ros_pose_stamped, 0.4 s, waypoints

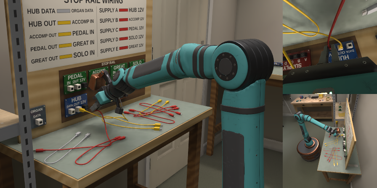R 765 -258 940, 76 -9 -65, 11 99 0, 11. Base. Camera -80 788 1374, 49 -83 -27, -86 -51 1
pose: {position: {x: 0.7646, y: -0.2578, z: 0.9397}, orientation: {x: 0.052, y: 0.906, z: -0.023, w: 0.420}}
gripper: {position: 0.0105}
base: {forward: 0.0000, left: 0.0000, turn_left: 0.000}

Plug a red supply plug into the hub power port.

pose: {position: {x: 0.7857, y: -0.2605, z: 0.9391}, orientation: {x: 0.056, y: 0.906, z: -0.024, w: 0.420}}
gripper: {position: 0.0000}
base: {forward: 0.0001, left: 0.0000, turn_left: 0.000}
